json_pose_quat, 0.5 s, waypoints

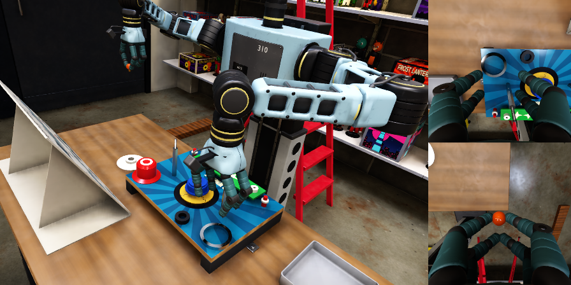R 306 -393 222, 0 0 -100, 0 -100 0, 16, tips 19 -17 131, 19 15 130, -19 6 128, -19 -6 128. L 498 268 147, 0 0 -100, 1 -100 0, 54, tips 18 36 131, 19 -34 131, -19 -34 131, -19 35 131. Base. Camera 850 576 534, -63 -60 -49, -73 68 10
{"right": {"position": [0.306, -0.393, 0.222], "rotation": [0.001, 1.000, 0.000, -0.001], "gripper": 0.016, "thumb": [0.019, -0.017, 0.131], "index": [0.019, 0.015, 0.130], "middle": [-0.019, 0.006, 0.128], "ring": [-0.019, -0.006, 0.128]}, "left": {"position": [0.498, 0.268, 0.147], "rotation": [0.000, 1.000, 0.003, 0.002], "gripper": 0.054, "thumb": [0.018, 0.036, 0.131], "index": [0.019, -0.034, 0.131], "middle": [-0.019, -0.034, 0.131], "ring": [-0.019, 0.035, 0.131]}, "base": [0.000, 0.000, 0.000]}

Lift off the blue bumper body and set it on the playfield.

{"right": {"position": [0.306, -0.394, 0.221], "gripper": 0.000, "thumb": [0.019, -0.007, 0.127], "index": [0.015, 0.000, 0.124], "middle": [-0.019, -0.001, 0.125], "ring": [-0.019, 0.001, 0.125]}, "left": {"position": [0.451, 0.166, 0.176], "rotation": [-0.001, 1.000, 0.003, -0.001], "gripper": 0.052, "thumb": [0.018, 0.034, 0.131], "middle": [-0.019, -0.035, 0.131]}}
